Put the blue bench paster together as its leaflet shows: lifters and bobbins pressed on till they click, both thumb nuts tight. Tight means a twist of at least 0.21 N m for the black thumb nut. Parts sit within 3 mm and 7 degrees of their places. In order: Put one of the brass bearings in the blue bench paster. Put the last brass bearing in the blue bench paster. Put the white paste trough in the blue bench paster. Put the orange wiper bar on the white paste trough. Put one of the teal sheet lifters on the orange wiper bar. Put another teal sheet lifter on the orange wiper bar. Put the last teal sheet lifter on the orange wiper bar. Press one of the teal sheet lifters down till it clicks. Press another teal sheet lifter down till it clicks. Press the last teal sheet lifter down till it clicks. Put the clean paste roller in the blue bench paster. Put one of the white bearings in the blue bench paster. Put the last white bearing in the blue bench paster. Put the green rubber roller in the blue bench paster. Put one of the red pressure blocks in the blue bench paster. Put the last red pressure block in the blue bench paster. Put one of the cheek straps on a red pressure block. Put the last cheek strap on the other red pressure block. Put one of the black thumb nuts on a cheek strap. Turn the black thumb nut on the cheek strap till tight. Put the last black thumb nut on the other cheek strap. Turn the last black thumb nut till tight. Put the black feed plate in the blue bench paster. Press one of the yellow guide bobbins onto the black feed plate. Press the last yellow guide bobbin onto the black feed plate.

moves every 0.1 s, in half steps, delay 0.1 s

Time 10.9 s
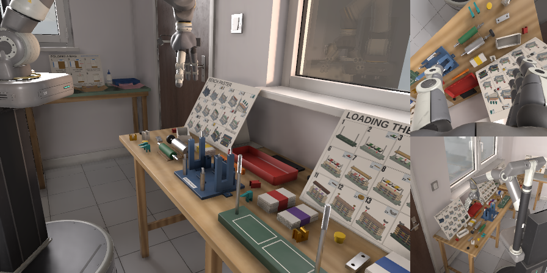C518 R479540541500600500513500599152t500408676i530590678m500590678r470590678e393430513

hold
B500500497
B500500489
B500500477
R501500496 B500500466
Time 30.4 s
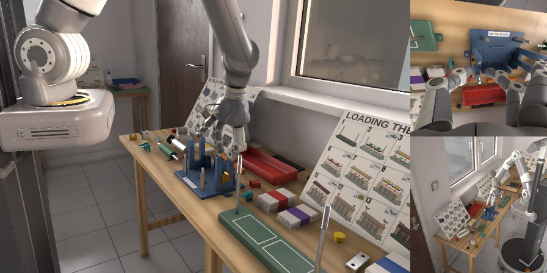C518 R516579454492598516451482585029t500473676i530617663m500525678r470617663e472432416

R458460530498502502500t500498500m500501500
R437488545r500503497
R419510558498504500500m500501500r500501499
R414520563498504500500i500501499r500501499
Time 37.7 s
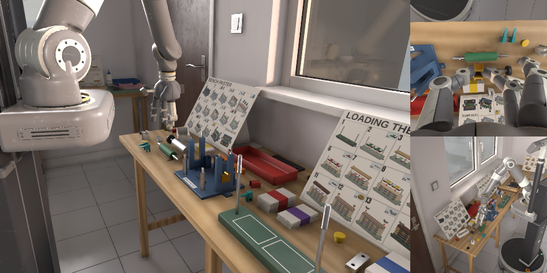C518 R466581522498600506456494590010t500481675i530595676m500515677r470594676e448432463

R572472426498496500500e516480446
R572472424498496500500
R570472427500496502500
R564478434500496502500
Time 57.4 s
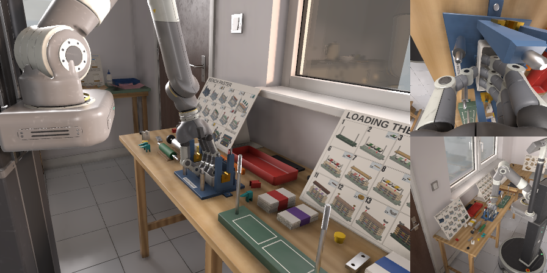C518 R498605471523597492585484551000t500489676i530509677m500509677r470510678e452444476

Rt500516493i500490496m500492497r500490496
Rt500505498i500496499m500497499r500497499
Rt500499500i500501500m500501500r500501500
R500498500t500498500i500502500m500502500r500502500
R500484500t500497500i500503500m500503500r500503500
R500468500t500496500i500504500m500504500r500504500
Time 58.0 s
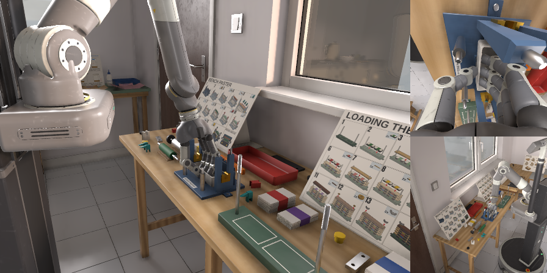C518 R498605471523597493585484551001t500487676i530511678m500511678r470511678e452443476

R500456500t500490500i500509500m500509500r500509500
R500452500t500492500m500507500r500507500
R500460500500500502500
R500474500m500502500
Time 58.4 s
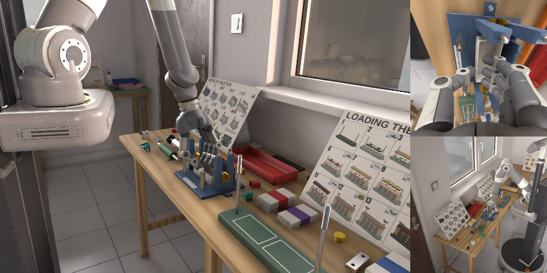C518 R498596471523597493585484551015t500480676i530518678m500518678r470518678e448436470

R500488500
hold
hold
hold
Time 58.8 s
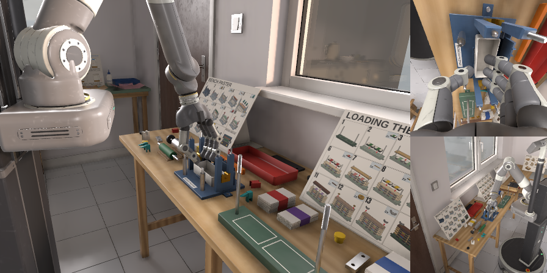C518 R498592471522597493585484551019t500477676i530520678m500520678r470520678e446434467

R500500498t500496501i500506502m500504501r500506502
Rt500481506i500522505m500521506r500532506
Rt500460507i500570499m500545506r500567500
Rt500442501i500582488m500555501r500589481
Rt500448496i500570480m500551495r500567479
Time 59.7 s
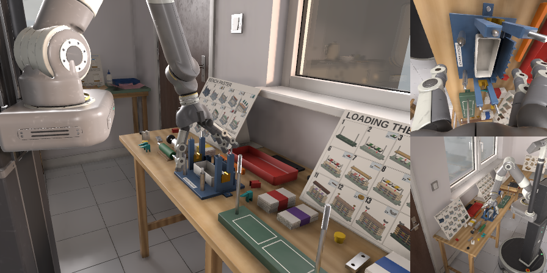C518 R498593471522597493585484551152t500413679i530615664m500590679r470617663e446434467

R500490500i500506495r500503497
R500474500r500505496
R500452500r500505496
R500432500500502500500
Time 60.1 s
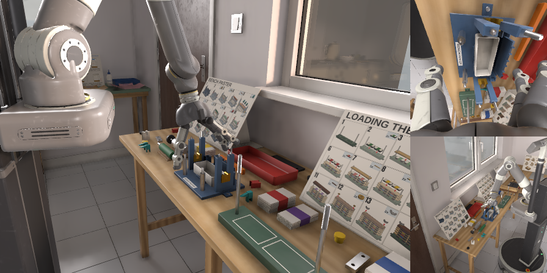C518 R498590471522597493585484551152t500408676i530623658m500590678r470621660e445432465

R503430505502508500500i500501499
R511440513502518500500
R520456521503530503500
R521470525503536503500
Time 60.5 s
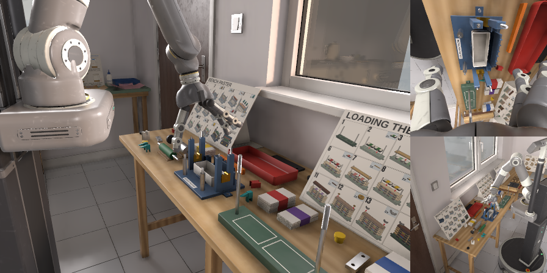C518 R499574473521597492589484542152t500407676i530625657m500590678r470624658e437424453

R525480526505540503500
R530484531507548504500
R533488536507554504500
R532492538508554502500
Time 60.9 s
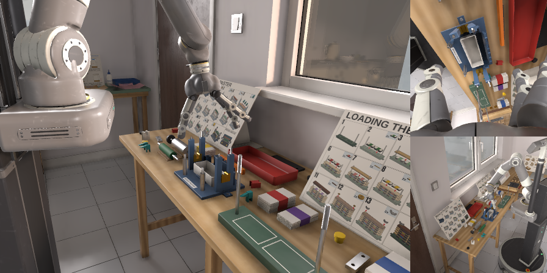C518 R504570478517598491598485513152t500407676i530625657m500590678r470624658e438425456

R531496536510554502500
R531498534510554502500
R533502534509554504500
R533504536509554504500e518528537
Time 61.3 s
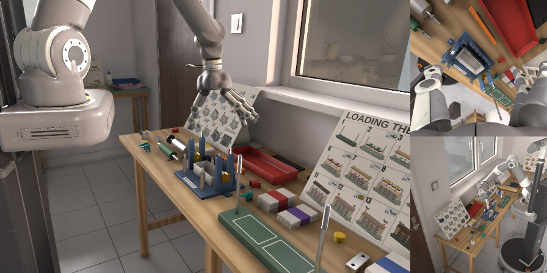C518 R511569487510599491594487469152t500407676i530625657m500590678r470623658e442430463

R533508536510552502500
R531512536510552502500
R530518529508548502500
R525524526508542502500
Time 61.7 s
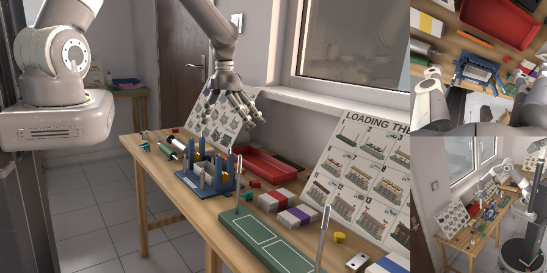C518 R518571495504600495573493432152t500407676i530625657m500590678r470623658e446437471

R519534523508536502500
R520546521506532501500
R515564516504524501500
R506578508
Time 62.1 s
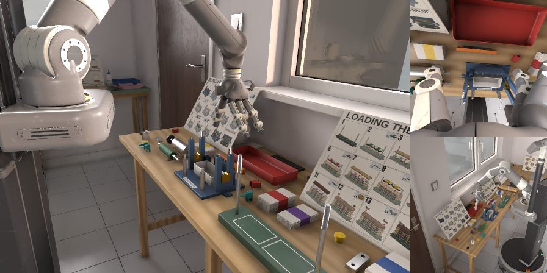C518 R524578500501600498550498413152t500407676i530625657m500590678r470623658e452445477

R502578500502502498500
R500568500
R500550500
R498532500
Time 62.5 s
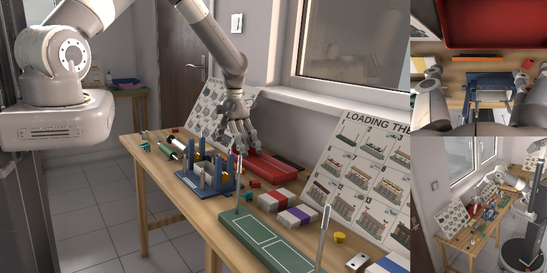C518 R524597502501600499545499411152t500407676i530625657m500590678r470623658e460456483

R498518498
hold
R500502500
hold
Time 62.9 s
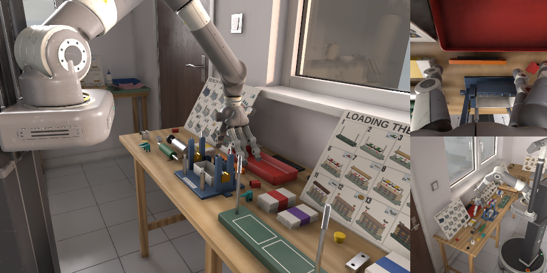C518 R524600501501600500546499411152t500407676i530625657m500590678r470623658e460457484

hold
hold
R500512500
R498528502
R498538502
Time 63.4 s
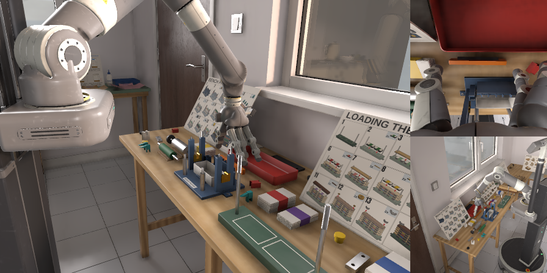C518 R524601502502600500546499411152t500407676i530625657m500590678r470623658e461457484

R498536500
R498528500
R500520500t500505500m500496500
R500510500t500506500m500495500
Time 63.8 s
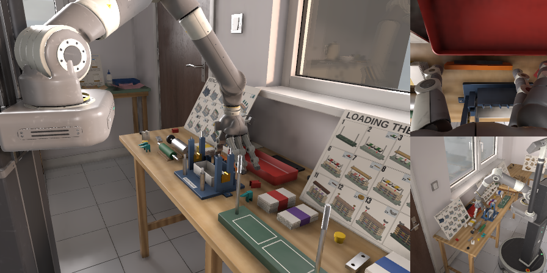C518 R524609502501600500546499411152t500407676i530625657m500590678r470623658e464463486

hold
Rt500500501m500499500
Rt500508503i500497503m500487504r500499501
Rt500517504i500493506m500474505r500496504
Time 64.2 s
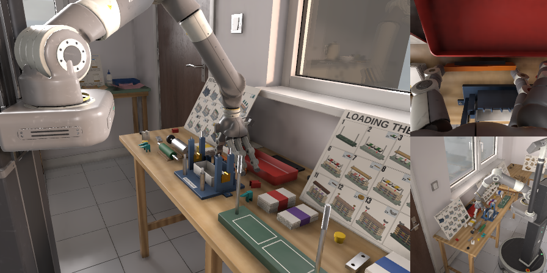C518 R524610502502600500546499411151t500412676i530625657m500586678r470623658e464463486

R500498500t500503499i500501500m500497499r500501499
R500490500t500497499i500502498m500506498
R500482500t500503500i500499501m500497500r500501499
R500476500t500498498i500502498m500506498r500502498
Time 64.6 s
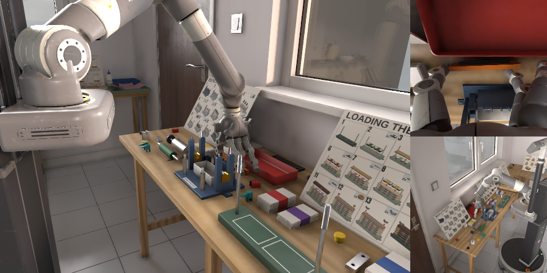C518 R524609502502600500546499411133t500419678i530623658m500575680r470623659e464462486

R500472500t500504500i500499501m500494500r500499501
R500474500t500496498i500503498m500508497r500502498
R500482500
hold
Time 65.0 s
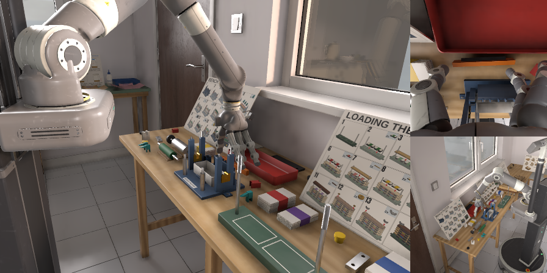C518 R524604502502600500546499411131t500420677i530624658m500574680r470624658e462459485

hold
hold
R500482498t500493500i500502498m500507500
R500460498t500494501m500510500
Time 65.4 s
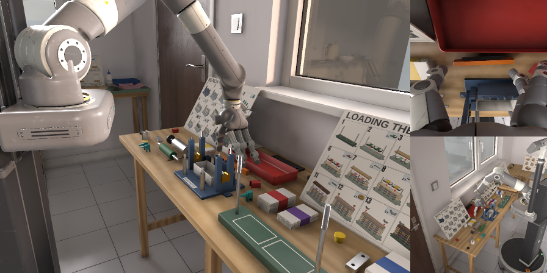C518 R524603502502600500546499411140t500417676i530623658m500580678r470625657e461458484

R500434500
R500416502t500495500
R498412500500496502500
R500420498500490502500
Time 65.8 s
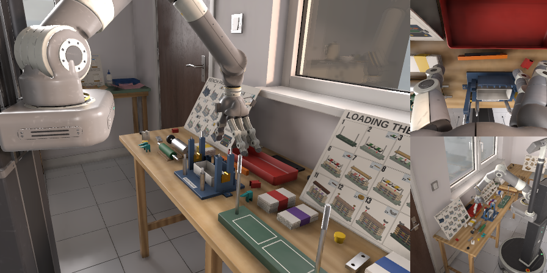C518 R524587502502600500546499411152t500409676i530623659m500591678r470625657e454447479

R502436498498478500500
R502450500498468500500
R500462500500462502500
R502470498500456502500
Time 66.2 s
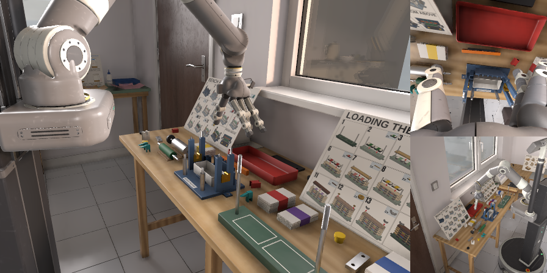C518 R524574502502600500559499419152t500407676i530623659m500590678r470625657e452442474

R502480498498450500500
R502486500500446500500
R502492500500444500500
R504494499500444500500
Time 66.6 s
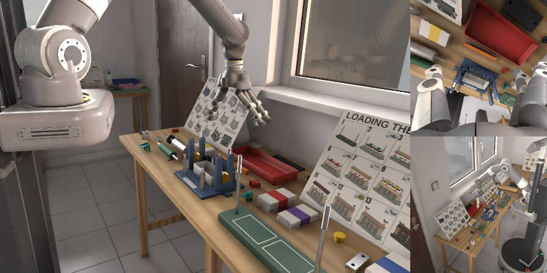C518 R524569502502600500585499448152t500407676i530623659m500590678r470625657e453438469

R502496498500446500500
R502498498500446500500
R502500498500446500500
R502500498500444500500
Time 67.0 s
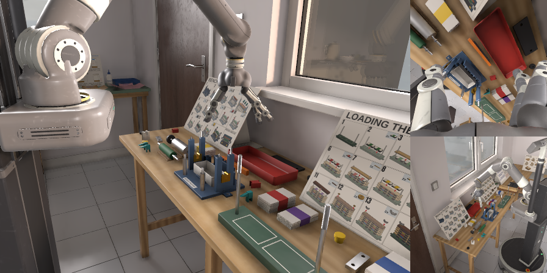C518 R525568501502600501600498494152t500407676i530623659m500590678r470625657e457437464

R502500498500444500500e510498490
R502500498500446500500
R502500498500446500500
R504500499500444500500
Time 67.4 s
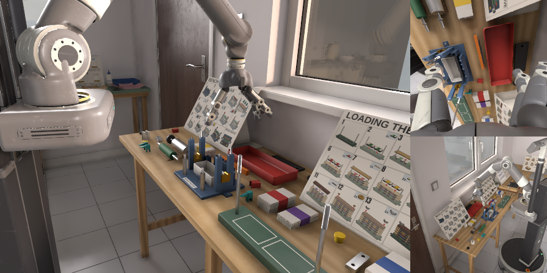C518 R526568501501600502595498532152t500407676i530623659m500590678r470625657e459436462

R502500498500444500500
R502500498500446500500
R502498498500444498500
R502498498500444500500
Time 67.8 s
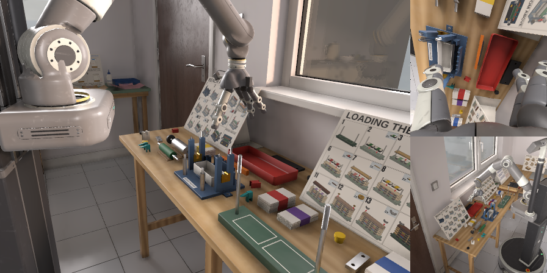C518 R526568501501600502572498570152t500407676i530623659m500590678r470625657e462436458

R502500500500446500500
R504502501500446500500
R502500498500444500500
R502500498502444500500
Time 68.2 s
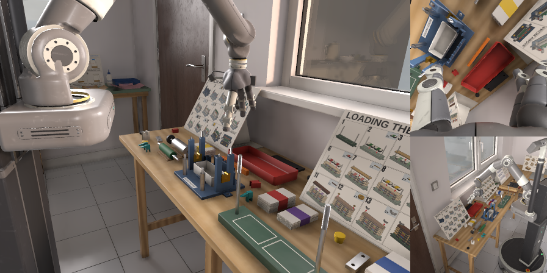C518 R527568501500600502535498594152t500407676i530623659m500590678r470625657e465436454

R504502499502446500500
R504506499500446500500
R502512498500446500500
R502518498500448500500
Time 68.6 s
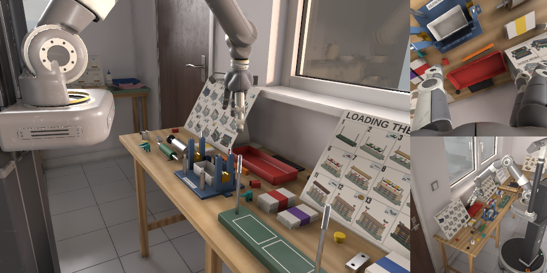C518 R528569501499600503486497599152t500407676i530623659m500590678r470625657e470437450

R502522498500454500500
R502528500500460500500
R502540498502466500500
R500558500502472500500
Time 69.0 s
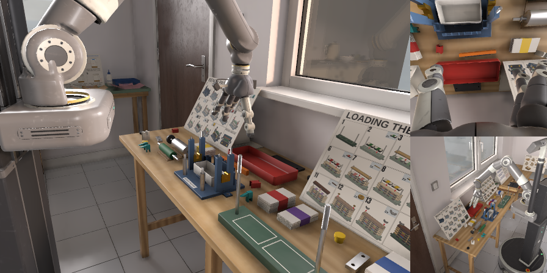C518 R528575501498600502453497588152t500407676i530623659m500590678r470625657e476441449

R502574498500484498500
R500582500500494498500
R498574500e525540526
R500560500
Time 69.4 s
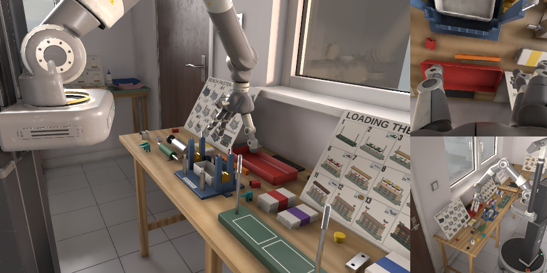C518 R528590501498600502443497582152t500407676i530623659m500590678r470625657e482448452

R500540500
R498526500
R498512500500500500500
R500504500
